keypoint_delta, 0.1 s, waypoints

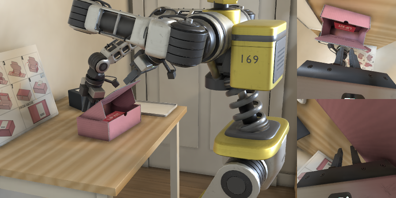R -249 454 1367, -31 93 18, 52 32 -79, 25. L -74 307 1255, -64 67 38, -51 0 -86, 18. Base. Camera 510, -1 29 96, 100 3 0

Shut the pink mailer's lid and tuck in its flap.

R501501500497498504501501497 L493510506510499516492499485 B500500500
